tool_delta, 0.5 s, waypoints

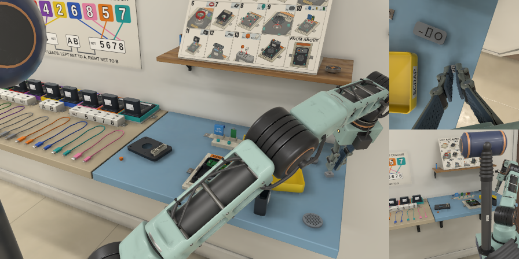R 401 529 759, -5 94 33, 99 1 12, 8. Base. Camera 578, 0 48 88, 100 1 0

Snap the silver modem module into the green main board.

R500499508500500500522 B500500500
